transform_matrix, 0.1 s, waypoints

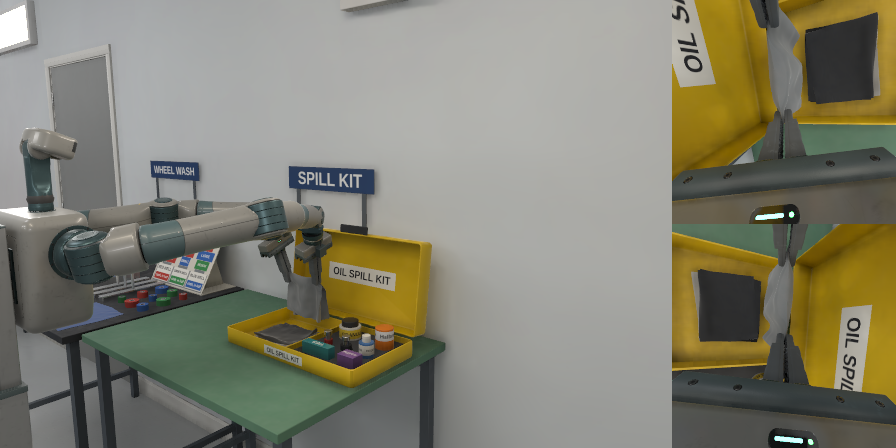R 825 -262 201, 32 24 -92, 95 -8 31, 3. L 827 -121 186, 32 -8 -94, -95 -3 -32, 4. Base. Camera -503 -1559 697, 73 66 -16, 67 -74 -1
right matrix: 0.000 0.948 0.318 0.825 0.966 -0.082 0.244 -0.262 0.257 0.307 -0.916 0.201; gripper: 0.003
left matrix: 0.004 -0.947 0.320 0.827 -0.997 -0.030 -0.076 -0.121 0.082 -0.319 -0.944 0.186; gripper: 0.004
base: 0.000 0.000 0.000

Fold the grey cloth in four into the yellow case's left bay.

right matrix: 0.001 0.943 0.333 0.840 0.967 -0.085 0.240 -0.264 0.255 0.322 -0.912 0.193; gripper: 0.000
left matrix: 0.001 -0.941 0.338 0.843 -0.997 -0.028 -0.074 -0.122 0.079 -0.337 -0.938 0.176; gripper: 0.000
base: 0.000 0.000 -0.001
